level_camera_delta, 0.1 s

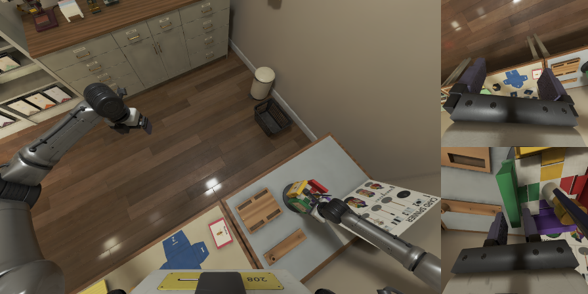R 458 848 -15, 0 100 1, 65 -1 76, 30. L -325 541 278, 0 100 0, 100 0 0, 94. Base. Camera 1054, 0 94 35, 100 0 0

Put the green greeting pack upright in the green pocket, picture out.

R500462500 L500500500 B500500500
